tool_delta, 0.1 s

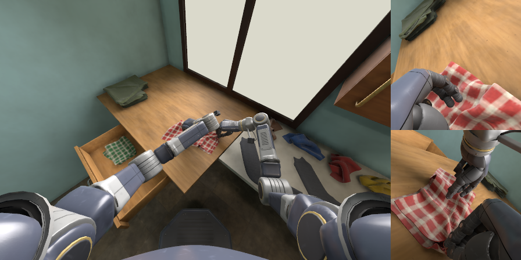R 138 618 439, -33 94 9, -91 -34 24, 0, tips 13 41 124, 22 48 125, 3 49 127, -13 47 122, -28 49 109. L -24 617 467, -6 100 6, 72 8 -68, 41, tips 15 -19 124, 24 -75 125, 6 -76 125, -10 -40 66, -22 -39 60. Base. Head 0 52. Camera 1407, 0 79 61, 100 0 0

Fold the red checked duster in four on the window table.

R500500500t508536480i496479489m502487493r500500500l500501500 L500499496500500501499t500500500i500500500m500499499r500500500l500500500 B500500500
